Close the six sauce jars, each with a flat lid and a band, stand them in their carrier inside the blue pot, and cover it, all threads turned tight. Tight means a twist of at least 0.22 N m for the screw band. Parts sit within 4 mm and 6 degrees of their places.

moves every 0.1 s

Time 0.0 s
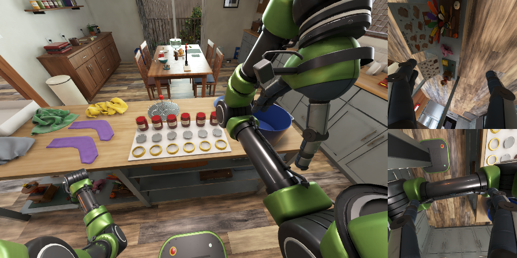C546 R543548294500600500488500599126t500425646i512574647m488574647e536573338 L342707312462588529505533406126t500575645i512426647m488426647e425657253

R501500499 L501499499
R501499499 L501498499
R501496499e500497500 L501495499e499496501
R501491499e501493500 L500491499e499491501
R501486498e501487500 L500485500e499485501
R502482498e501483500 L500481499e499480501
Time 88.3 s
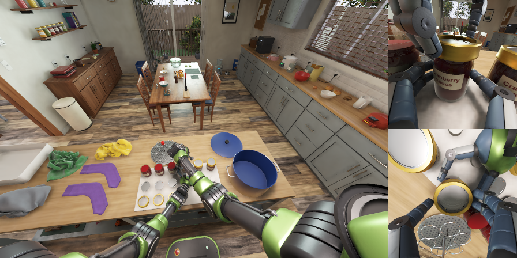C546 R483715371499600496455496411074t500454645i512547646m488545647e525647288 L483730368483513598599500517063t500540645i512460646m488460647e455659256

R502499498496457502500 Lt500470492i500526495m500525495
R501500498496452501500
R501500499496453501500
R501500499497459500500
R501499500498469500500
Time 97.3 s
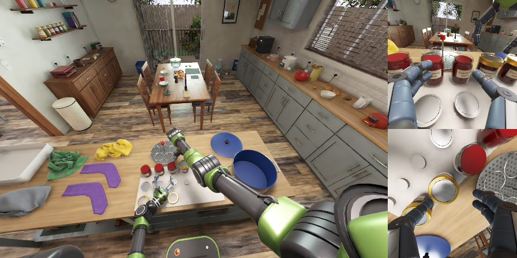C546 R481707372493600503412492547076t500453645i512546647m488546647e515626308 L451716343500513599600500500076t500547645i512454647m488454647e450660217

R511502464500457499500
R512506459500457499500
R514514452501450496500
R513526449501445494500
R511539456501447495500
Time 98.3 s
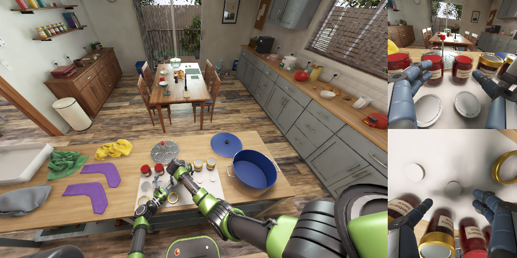C546 R488726347499600499420498440076t500453645i512546647m488546647e531655274 L451716343500513599600500500076t500547645i512454647m488454647e449661218

hold
hold
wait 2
R501500499
L501499500
hold
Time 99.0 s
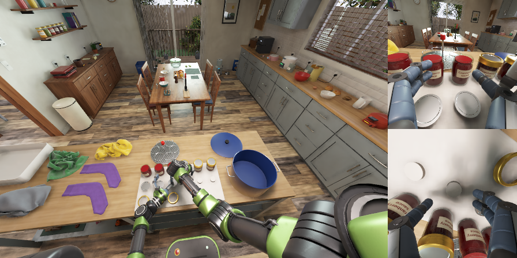C546 R488726347499600499421499438076t500453645i512546647m488546647e531655273 L451716343500513599600500500076t500547645i512454647m488454647e450660217

hold
L500499500
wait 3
L501499499 B500503500
B499514500
B498529501
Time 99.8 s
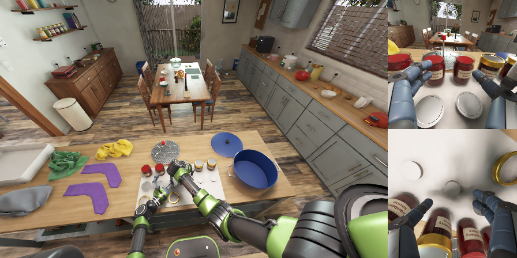C546 R486726347499600499421498438076t500453645i512546647m488546647e530655273 L449715343499513599600501501076t500547645i512454647m488454647e448660217

B498541501
B497546502
B497544502
B498534501
B500517500
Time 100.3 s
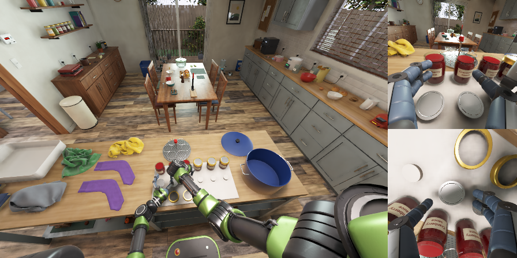C546 R490726347500600500421500439076t500453645i512546647m488546647e537655274 L453716344500513599600499500076t500547645i512454647m488454647e455661219

hold
hold
hold
hold
hold
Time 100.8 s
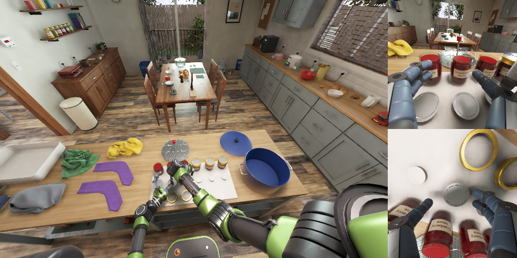C546 R487726347499600499421499438076t500453645i512546647m488546647e529655273 L450715343499513599600500501076t500547645i512454647m488454647e447660217

hold
hold
hold
hold
hold
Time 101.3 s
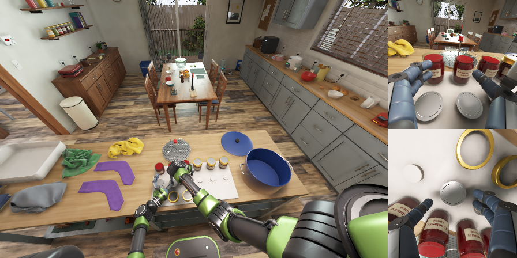C546 R488726347499600499421499438076t500453645i512546647m488546647e531655273 L451715343500513599600500500076t500547645i512454647m488454647e449661218

hold
hold
R498509500
R496519501
R497526502
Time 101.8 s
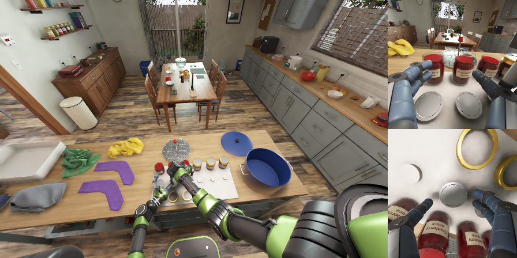C546 R488729347500600499421499439076t500453645i512546647m488546647e531654274 L451715343500513599600500500076t500547645i512454647m488454647e450661218

R498525502
R500517500
hold
R500502499
hold
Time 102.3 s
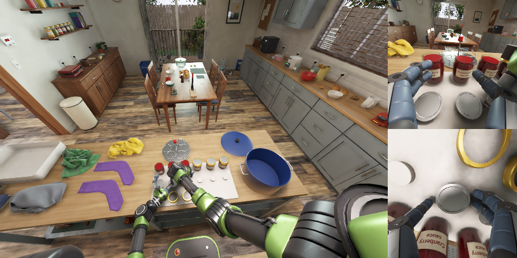C546 R487736348499600499421499439076t500453645i512546647m488546647e529653276 L451715343500513599600500500076t500547645i512454647m488454647e450660217

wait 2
Rt500505500i500495500m500495500
hold
Rt500505500i500495500m500495500
Rt500505500i500495500m500495500
Rt500501500i500499500m500499500
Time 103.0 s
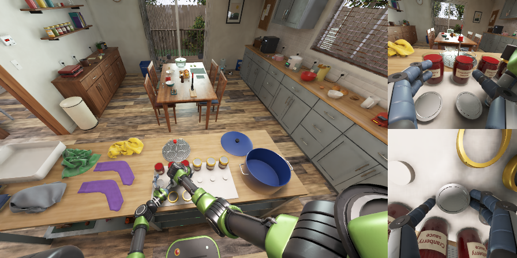C546 R487736348499600499421499438063t500460645i512540647m488540647e529653276 L451715343500513599600500500076t500547645i512454647m488454647e450661218

Rt500504500i500497500m500497500
Rt500504500i500497500m500497500
hold
Ri500497500m500497500
Rt500503500i500496500
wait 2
R501493499
R501485499
R501473499
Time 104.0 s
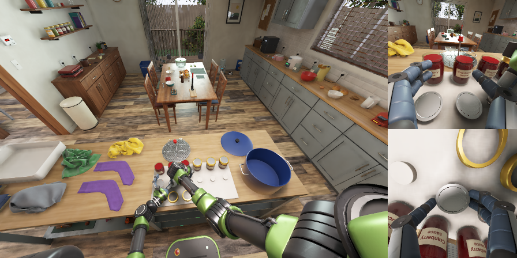C546 R487734348499600499421499438060t500461646i512539647m488539647e529653276 L451715343500513599600500500076t500547645i512454647m488454647e450661218

R500463499
R501453499
R501447501
R504445509
R507450518
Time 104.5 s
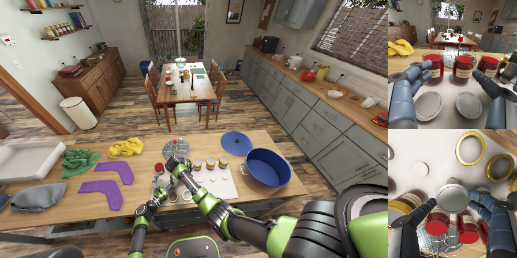C546 R487714349499600500421499438060t500461646i512539647m488539647e531655274 L451715343500513599600500500076t500547645i512454647m488454647e449661218

R511466528
R513484533
R513500527
R510509518
R506510508
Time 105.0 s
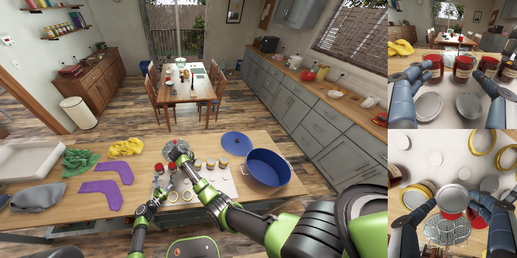C546 R492710360499600499421499439060t500461646i512539647m488539647e530652280 L451715343500513599600500500076t500547645i512454647m488454647e450660217

R502508504
R500504502
R499503501
hold
hold
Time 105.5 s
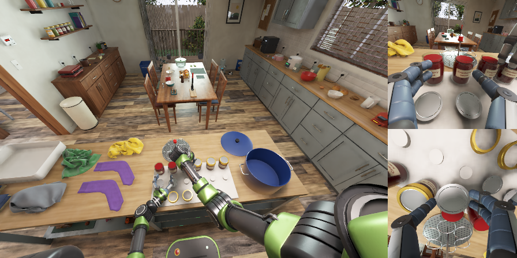C546 R491712361499600499421499439060t500461646i512539647m488539647e530651281 L451715343500513599600500500076t500547645i512454647m488454647e450661218

hold
R501499499
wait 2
R498500505
R494500511
R488500519
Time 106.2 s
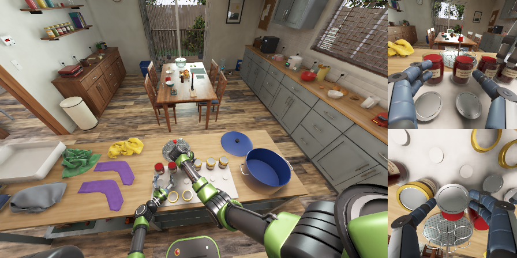C546 R491712362499600499421499438060t500461646i512539647m488539647e529651283 L451715343500513599600500500076t500547645i512454647m488454647e449661218

R484500524
R485500524
R487500520
R493502512
R497504505
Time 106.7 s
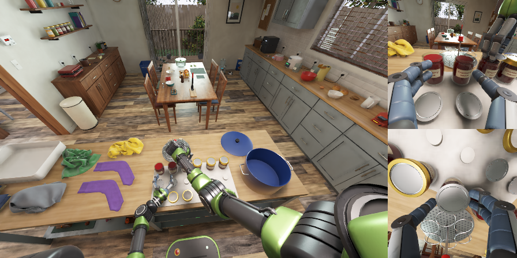C546 R485712371499600499421499438060t500461646i512539647m488539647e522643291 L451715343500513599600500500076t500547645i512454647m488454647e450660217

R500505501
R501504500
R501503499
R501503499
hold
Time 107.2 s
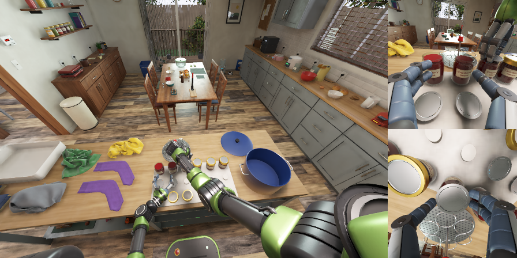C546 R485714372499600499421499438060t500461646i512539647m488539647e522643293 L451715343500513599600500500076t500547645i512454647m488454647e450660217

hold
hold
R501498499i500498500m500498500
R501497499t500501500i500499500m500499500
R501495499t500499500i500501500m500501500
R501493499t500498500i500502500m500502500
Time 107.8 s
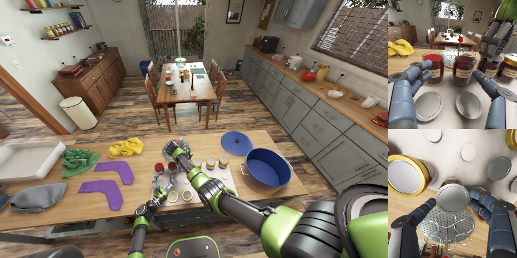C546 R485714372499600499421499438062t500460646i512539647m488539647e522643292 L451715343500513599600500500076t500547645i512454647m488454647e450660217

R500488499t500496500i500504500m500504500
R501484498500499500500t500495500i500505500m500505500
R501482492500494500500t500491500i500508500m500509500
R502483482500487500500m500507500
R504487463500477500500
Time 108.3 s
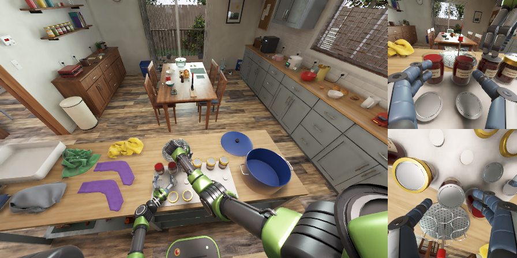C546 R485708369499600499426499432079t500451646i512547647m488548647e524645289 L451715343500513599600500500076t500547645i512454647m488454647e450660217

R506491445501470500500
R508496429501464500500
R510500421501460499500
R509510421500457499500
R509522425500455499500
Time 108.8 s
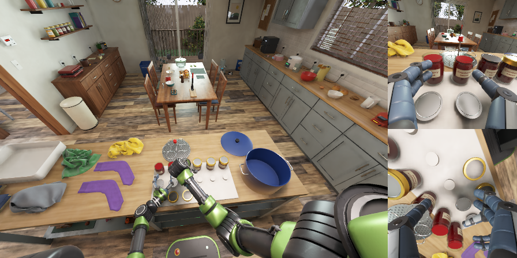C546 R487707344500600500465500406081t500450646i512548647m488549647e540659264 L451715343500513599600500500076t500547645i512454647m488454647e449661218

R507538439500457500500
R506549453500461501500
R504548468500469501500
R502540478500477501500
R501526487500486500500
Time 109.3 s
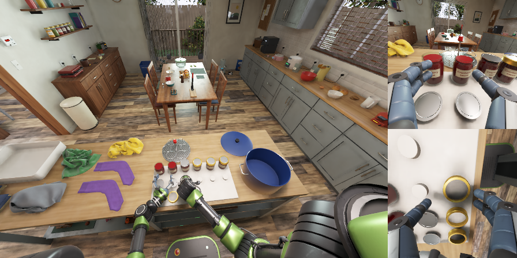C546 R489725325500600501519500402081t500450646i512548647m488549647e554662248 L451715344500513599600500500076t500547645i512454647m488454647e449661218

R500514493
R501506497
hold
hold
hold
R501509498
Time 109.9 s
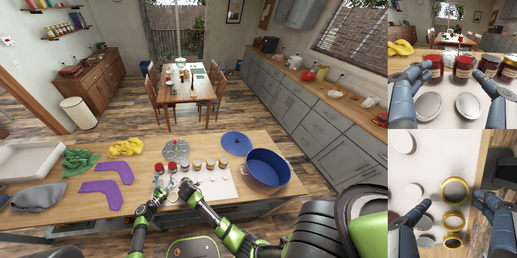C546 R490728324500600500522500403081t500450646i512548647m488549647e555662247 L451715344500513599600500500076t500547645i512454647m488454647e449661218

R502518497500500501500
R502525496
R502524497
R501517498
hold
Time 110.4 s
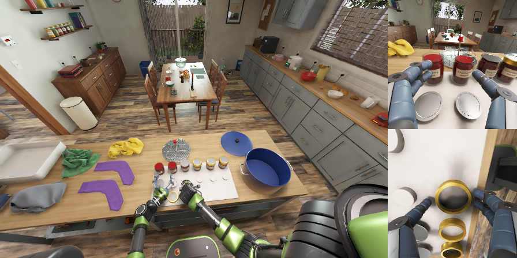C546 R490736323500600500522500402081t500450646i512548647m488549647e555662247 L451715344500513599600500500076t500547645i512454647m488454647e449661218

hold
hold
hold
Rt500508500i500496500m500495500
Rt500510500
Rt500504500i500496500
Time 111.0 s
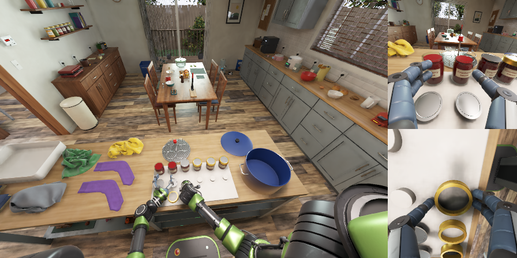C546 R490737323500600500522500402070t500457646i512545647m488545647e555662247 L451715344500513599600500500076t500547645i512454647m488454647e449661218

Rt500504500i500496500m500495500
Ri500495500m500495500
hold
Rt500505500
Rt500516497i500489499m500489499
Rt500527494i500481497m500480497
Ri500479497m500479497
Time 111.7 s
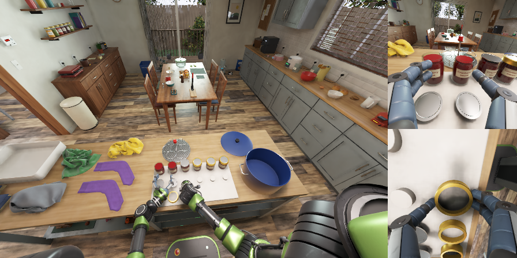C546 R490737323500600500522500402064t500461645i512543647m488542647e555662247 L451715344500513599600500500076t500547645i512454647m488454647e449661218

R501494499t500523495i500480497m500480497
R501485499t500518497i500483498m500483498
R500471503t500516497i500486498m500486498
R499456510t500514498i500487499m500487499
R498443518t500513499i500488499
